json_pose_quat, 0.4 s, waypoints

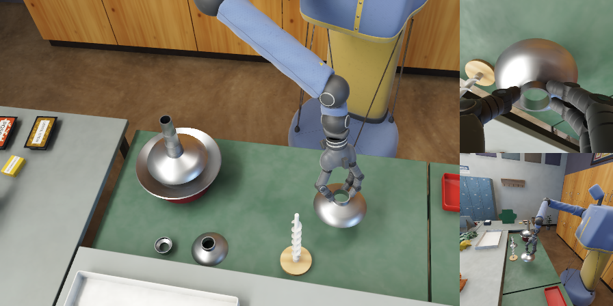R 772 256 164, 25 24 -94, -80 59 -6, 40, tips 0 -35 175, 15 24 175, -15 31 179. Base. Camera 1595 496 1560, -46 -36 -81, -50 86 -10
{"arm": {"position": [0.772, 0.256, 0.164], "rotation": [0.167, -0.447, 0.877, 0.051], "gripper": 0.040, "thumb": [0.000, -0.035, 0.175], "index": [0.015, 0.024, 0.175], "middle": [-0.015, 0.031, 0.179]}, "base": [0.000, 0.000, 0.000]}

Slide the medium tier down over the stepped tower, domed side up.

{"arm": {"position": [0.788, 0.168, 0.221], "rotation": [0.163, -0.409, 0.897, 0.046], "gripper": 0.025, "thumb": [0.000, -0.010, 0.167], "index": [0.015, 0.024, 0.176], "middle": [-0.015, -0.004, 0.165]}}
